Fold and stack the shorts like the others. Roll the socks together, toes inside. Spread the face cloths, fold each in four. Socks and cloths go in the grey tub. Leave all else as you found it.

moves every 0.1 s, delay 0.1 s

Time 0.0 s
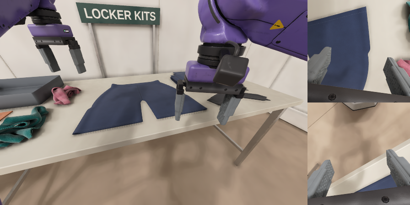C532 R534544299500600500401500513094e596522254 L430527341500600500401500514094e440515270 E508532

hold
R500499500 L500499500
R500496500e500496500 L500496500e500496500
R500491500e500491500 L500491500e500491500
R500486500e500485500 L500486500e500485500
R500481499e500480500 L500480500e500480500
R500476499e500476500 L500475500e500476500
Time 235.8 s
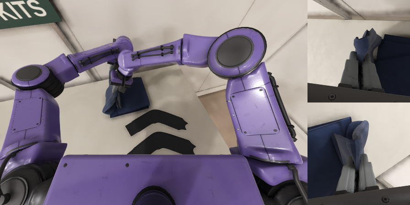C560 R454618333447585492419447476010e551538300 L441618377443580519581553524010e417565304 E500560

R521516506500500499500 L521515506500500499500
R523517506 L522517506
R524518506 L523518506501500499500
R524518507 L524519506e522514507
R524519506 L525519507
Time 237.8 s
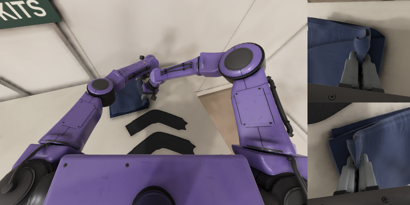C560 R489652343457590495413457474010e565550307 L475652387452585521587542526010e457585308 E500560

hold
hold
hold
L501501500
R501500500
hold
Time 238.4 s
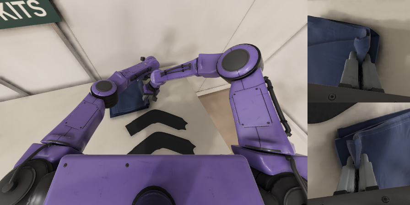C560 R490653344459591495413459474010e565551308 L477653388453585522587541526010e458585307 E500560

hold
hold
R501500501501500498500 L501500500500500498509
R501500501501500496510 L501500500501500496510
R501500500501500495509 L501500500501500495509
R501499500501500495515 L500498501501500495508
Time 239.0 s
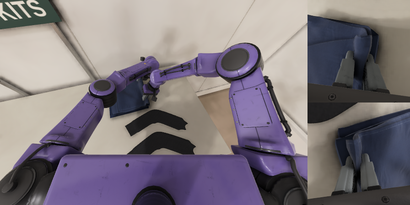C560 R490653344461592496411462474019e563549307 L477653387456587523589538526019e455585308 E500560

R501498500502500495500 L501498501501500495500
R502497500502500495507 L502497501502500495506
R503497501502500494500 L504497501502500494500
R505498501502500493500 L504497501502500493500e484500501
R509498502502500491500 L508498502502500491500
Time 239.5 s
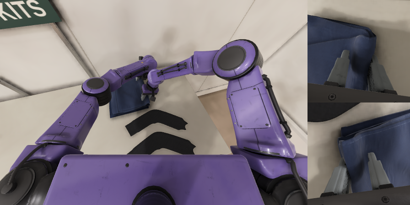C560 R491653344468595498409469473034e559546305 L478652388462589525591531527034e450583309 E500560

R514497504503500490500 L513498504503500490500
R518496505503500489500 L519497505503500489500
R521495506503500489500 L521495506503500489500
R519493505503500489500 L520493505503500489500
R516488504503500488504 L517487503504500489504
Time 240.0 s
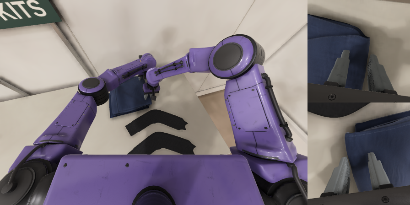C560 R498651346483598502405484472034e554541302 L485651390476593528595516528034e448583309 E500560

R511472501503500489500 L513473499504500489500
R509457499503500489500e494470481 L511457493503500489503e470482502
R508453497503499491503 L508452489502500491500e470481501
R509460496502498493504 L505456485500500493500
R510472496500496496500 L501465484
